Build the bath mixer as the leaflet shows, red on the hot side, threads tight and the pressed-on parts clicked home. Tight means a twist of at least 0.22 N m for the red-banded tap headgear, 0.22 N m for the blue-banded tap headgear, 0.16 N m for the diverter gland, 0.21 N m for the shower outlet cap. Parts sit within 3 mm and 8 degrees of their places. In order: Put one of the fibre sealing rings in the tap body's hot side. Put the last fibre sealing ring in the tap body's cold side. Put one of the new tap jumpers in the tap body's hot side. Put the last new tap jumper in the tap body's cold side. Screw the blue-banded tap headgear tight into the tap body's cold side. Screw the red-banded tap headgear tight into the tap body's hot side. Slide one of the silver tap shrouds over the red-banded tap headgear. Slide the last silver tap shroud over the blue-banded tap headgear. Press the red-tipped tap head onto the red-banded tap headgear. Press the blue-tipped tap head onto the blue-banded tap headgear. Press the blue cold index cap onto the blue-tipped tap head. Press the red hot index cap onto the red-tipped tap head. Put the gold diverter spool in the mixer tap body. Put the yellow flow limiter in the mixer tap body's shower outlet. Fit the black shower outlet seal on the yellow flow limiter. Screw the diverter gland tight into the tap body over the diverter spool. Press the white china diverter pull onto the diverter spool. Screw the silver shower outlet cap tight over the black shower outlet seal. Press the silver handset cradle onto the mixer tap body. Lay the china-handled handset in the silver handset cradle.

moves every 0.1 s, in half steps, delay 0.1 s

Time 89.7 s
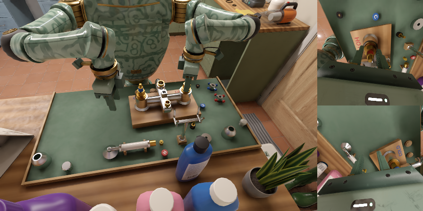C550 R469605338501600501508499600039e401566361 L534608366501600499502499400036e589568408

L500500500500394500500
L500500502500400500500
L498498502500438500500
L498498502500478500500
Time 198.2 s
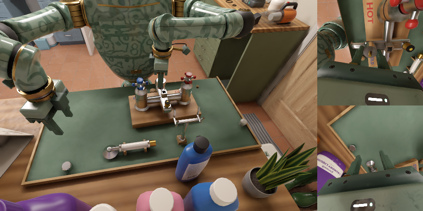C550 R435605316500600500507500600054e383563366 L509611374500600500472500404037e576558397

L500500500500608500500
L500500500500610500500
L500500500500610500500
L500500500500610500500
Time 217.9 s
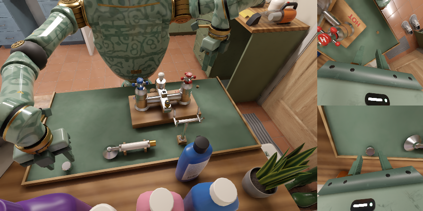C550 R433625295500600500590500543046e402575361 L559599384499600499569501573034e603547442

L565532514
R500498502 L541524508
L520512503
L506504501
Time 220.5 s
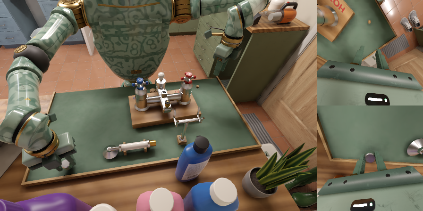C550 R435631297500600500585500553029e401578361 L569605386500600499569500573034e606553448

R557476537500424500500
R562478542500416500500
R564476542500414500500
R564474542500414500500
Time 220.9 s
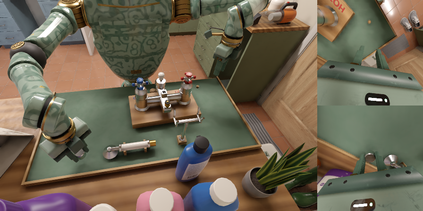C550 R449625306500600500535500594029e402574361 L569605386500600499569500573034e606553448

R564474542500414500500
R562474542500414500500
R562472542500414500500
R562472542500414500500
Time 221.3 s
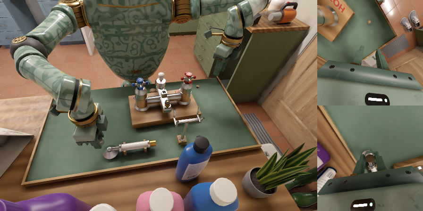C550 R461620313500600500479500598029e406569361 L569605386500600499569500573034e606553448

R564472542498414500500
R564474542498414500500e536482500
R562474542500414500500e538482502
R562474542500414500500
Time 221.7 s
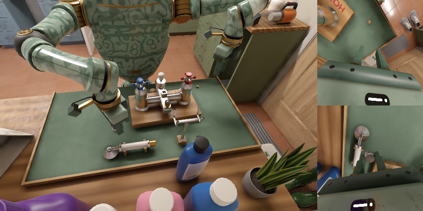C550 R475615323500600500424500565029e414565361 L569605386500600499569500573034e606553448

R563476540500414500500
R565478540500414500500
R562478542498414500500
R562480542498414500500
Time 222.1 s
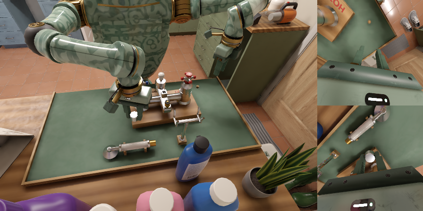C550 R491609332500600500400500498029e424559362 L569605386500600499569500573034e606553448

R562484542500414500500 L500498502
R565488540500414500500
R563490540500414498500
R559492539500418498500
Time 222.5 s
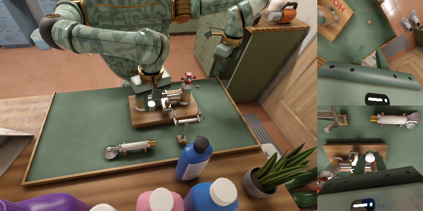C550 R503607340500600500417500444029e436555366 L569605386500600499569500573034e606553448

R555496537498426500500
R542498527498442500500
R527498518500462500500
R513498510500480498500
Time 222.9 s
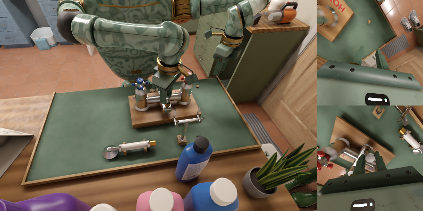C550 R514606347500600500456500410029e444554370 L569605387500600499569500573034e606553448

hold
hold
R496508499
R494516501
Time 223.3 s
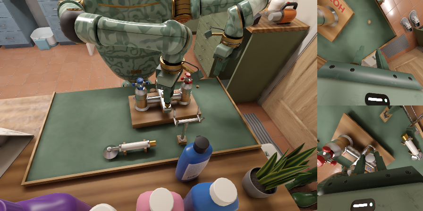C550 R515606348501600500459500409029e444554369 L569605386500600499569500573034e606553448

R496518501
R498514502
R500514502
R500512502
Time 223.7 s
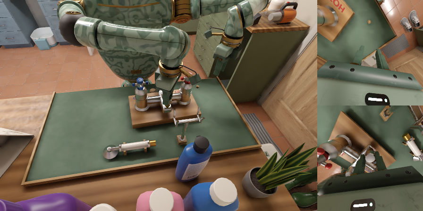C550 R514611348501600500459500409029e443556369 L569605386500600499569500573034e606553448

R500506500
hold
R500502500
hold
R500502500500508500500
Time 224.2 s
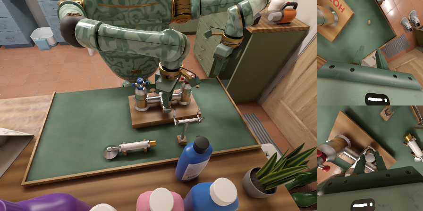C550 R514611348501600500459500409029e444557369 L569605387500600499569500573034e606553448

R500502500500546500500e500514498
R500502502502588500500
R500502502502608500500
R500502502502610500500
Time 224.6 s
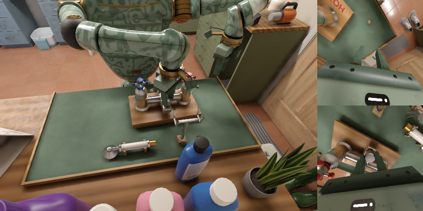C550 R514612348500600500418500443029e444559368 L569605387500600499569500573034e606552448

R500502502502612498500
R500502502500612498500
R500502502502612500500
R500502500502612500500
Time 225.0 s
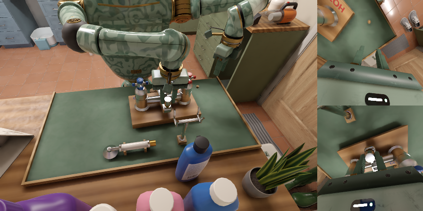C550 R514612348500600500401500511029e444561368 L569605386500600499569500573034e606552448

R502502500500612498500e500522498
R502500500500612498500
R502500500502612498500
R502500500502612498500
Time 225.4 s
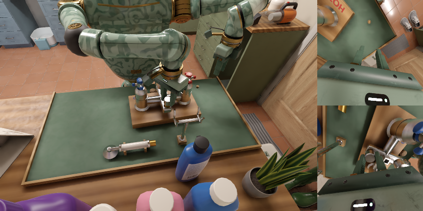C550 R514612348500600500441500581029e444565368 L569605386500600499569500573034e606553448

R502500500500612500500
R502500500500612500500
R502500498500612498500e504526501
R502500498500604498500
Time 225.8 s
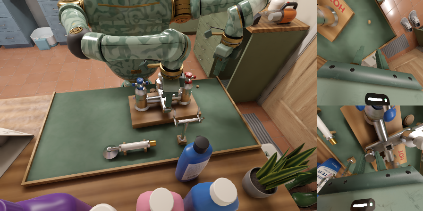C550 R514612348500600500520500598029e445568368 L569605386500600499569500573034e606553448

R502500498500566498500
hold
R502500500500504498500
hold
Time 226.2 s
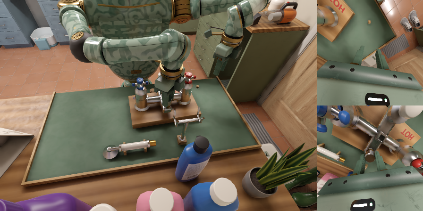C550 R514612348500600500556500583028e446570368 L569605387500600499569500573034e606553448

R502500500500500498510
R502500500500500498508
R500500500500492500500
R498498502500454500500
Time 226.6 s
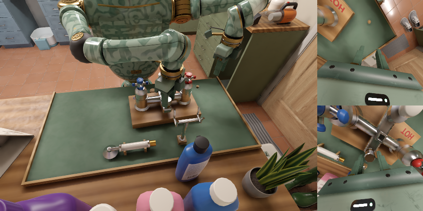C550 R515612348501600500556500583036e446570368 L569605386500600499569500573034e606553448

R500498502500414500500
R500500502500394500500
R500498502498390500500
R498498502498390500500
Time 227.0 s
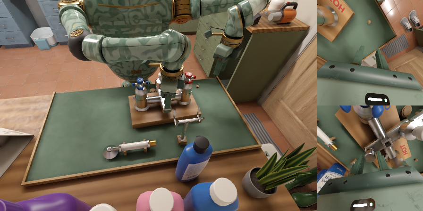C550 R515612348501600501496499600036e445567368 L569605386500600499569500573034e606553448

R498498502498392500500
R498500502500392502500
R498498502500390502500
R500498502500390500500
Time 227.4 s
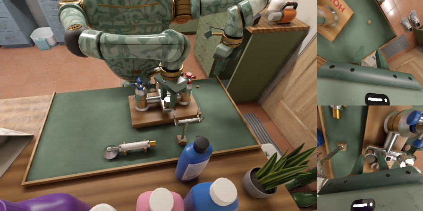C550 R514612348500600500418500557036e444563368 L569605386500600499569500573034e606553448

R498498500498392500500e498494500
R498498500498392500500
R500500502500390500500
R500500502500390500500
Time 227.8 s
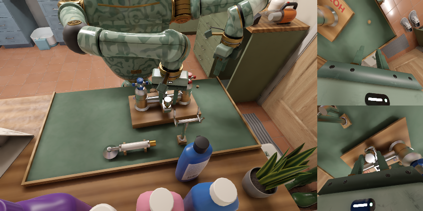C550 R514612348500600500402500478036e444560368 L569605386500600499569500573034e606553448

R500498500500390500500
R498498500500390500500
R500498502500392500500
R500498502498392498500
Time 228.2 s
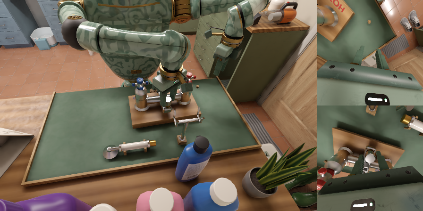C550 R514612348500600500449500414036e444557369 L569605386500600499569500573034e606553448

R500498500498390500500
R500498500500390500500
R500500500500392500500
R500500500500392500500
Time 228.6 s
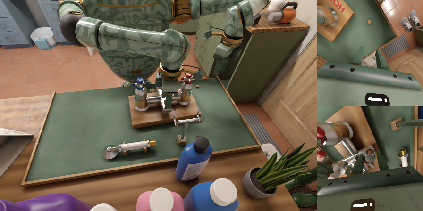C550 R514612348500600500519500402036e444555369 L569605386500600499569500573034e606553448

R498498502500390500500e500498500
R500498502500390500500
R500498502500390500500
R500498502498390500500
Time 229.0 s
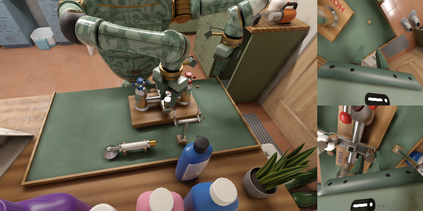C550 R514612348500600500590500456036e444554370 L569605386500600499569500573034e606553448

R500500502498390500500
R500498500500392500500
R500498500500398500500
R498498502500436500500
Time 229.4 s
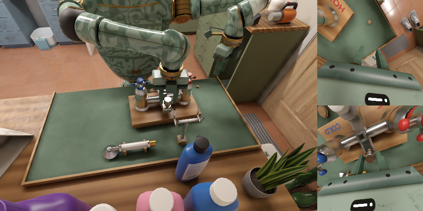C550 R514612348500600500597500525036e445552370 L569605386500600499569500573034e606553448

R498498502500478500500
hold
R500500500500500500463
hold
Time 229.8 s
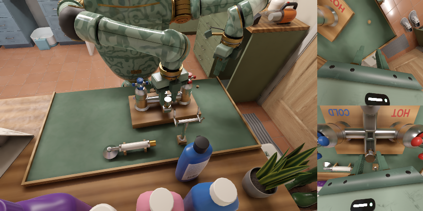C550 R514612348500600500590500544029e444552370 L569605386500600499569500573034e606553448

hold
hold
R500500502500508500500
R500500502500544500500
